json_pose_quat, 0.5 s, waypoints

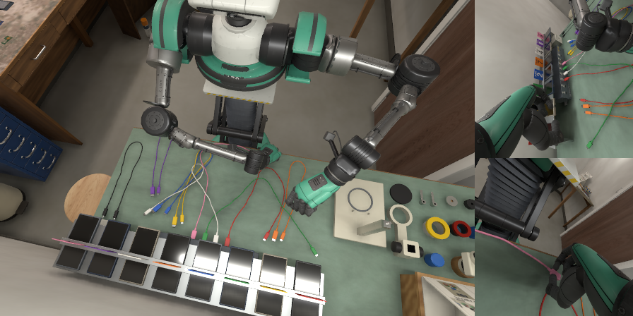R 258 157 13, 0 9 -100, -93 36 3, 2, tips 18 34 106, 18 57 108, 7 45 62, -11 43 56, -22 42 51. L 478 282 230, 34 16 -93, -42 91 0, 14, tips 17 -27 106, 17 -67 108, 7 -44 74, -10 -40 66, -21 -39 60. Base. Camera 673 130 909, -41 -9 -91, -20 98 0
{"right": {"position": [0.258, 0.157, 0.013], "rotation": [0.026, -0.563, 0.825, 0.036], "gripper": 0.002, "thumb": [0.018, 0.034, 0.106], "index": [0.018, 0.057, 0.108], "middle": [0.007, 0.045, 0.062], "ring": [-0.011, 0.043, 0.056], "little": [-0.022, 0.042, 0.051]}, "left": {"position": [0.478, 0.282, 0.230], "rotation": [0.185, -0.211, 0.959, 0.041], "gripper": 0.014, "thumb": [0.017, -0.027, 0.106], "index": [0.017, -0.067, 0.108], "middle": [0.007, -0.044, 0.074], "ring": [-0.010, -0.040, 0.066], "little": [-0.021, -0.039, 0.060]}, "base": [0.000, 0.000, 0.000]}

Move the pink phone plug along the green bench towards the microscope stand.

{"right": {"position": [0.249, 0.162, -0.008], "rotation": [0.025, -0.585, 0.810, 0.036], "gripper": 0.000, "thumb": [0.019, 0.045, 0.100], "index": [0.021, 0.047, 0.101], "ring": [-0.010, 0.042, 0.056], "little": [-0.021, 0.041, 0.051]}, "left": {"index": [0.018, -0.067, 0.107], "middle": [0.006, -0.044, 0.074], "ring": [-0.009, -0.040, 0.066], "little": [-0.021, -0.039, 0.059]}}
